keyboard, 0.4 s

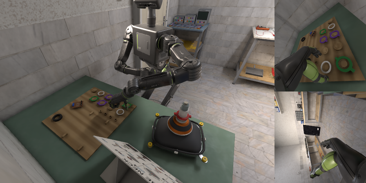R 261 476 863, 80 -34 50, 59 59 -55, 96, tips 15 -12 123, 21 106 124, 4 106 125, -13 107 122, -28 104 102. L -129 584 582, -2 100 1, 96 2 -26, 77, tips 15 -1 124, 24 -93 125, 6 -93 126, -10 -40 66, -21 -39 60. Base. Camera 650, -2 62 78, 100 3 0

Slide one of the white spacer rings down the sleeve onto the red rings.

L> a1 f6 s2 x10 thumb 0 -5 0 index 0 6 0 middle 0 5 0
